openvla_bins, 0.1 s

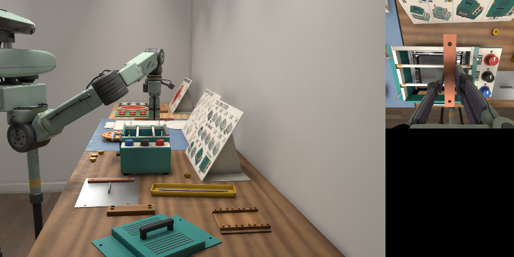R -164 -55 1574, -3 98 20, 14 20 -97, 23. Base. Camera 473, 2 -98 -20

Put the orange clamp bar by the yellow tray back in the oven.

122 124 147 128 128 128 29 128 128 128
